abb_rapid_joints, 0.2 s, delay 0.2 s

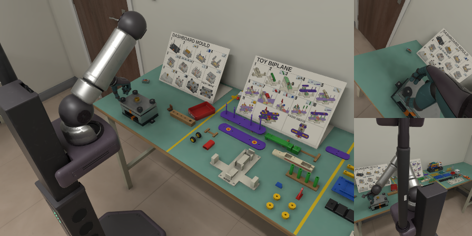R joints 3 54 55 124 57 -53 -60, 410 277 120, 4 1 -100, 95 30 4, 41, tips 15 19 125, 24 75 125, 6 75 126, -10 40 66, -22 39 59. Torso joints 751. Base. Camera -232 -829 941, 52 58 -63, 69 -72 -8
MoveAbsJ [3.1,53.9,54.9,123.8,57.0,-53.1,-60.5], vmax, fine, tool0;
g_MoveTo 41.2;
Set_thumb [15.0,18.7,124.6];
Set_index [23.8,74.9,124.9];
Set_middle [6.0,74.9,125.6];
Set_ring [-10.1,40.1,65.9];
Set_little [-21.6,39.4,58.8];
Set_torso [751.4];
Set_base [0.0,0.0,0.0];

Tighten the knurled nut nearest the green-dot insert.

MoveAbsJ [10.5,52.6,49.6,112.9,56.1,-24.3,-88.0], vmax, fine, tool0;
g_MoveTo 40.8;
Set_thumb [14.4,19.1,124.8];
Set_index [24.3,75.0,124.9];
Set_middle [6.0,75.8,125.6];
Set_little [-21.4,38.7,59.3];
Set_base [-0.1,-0.1,0.0];
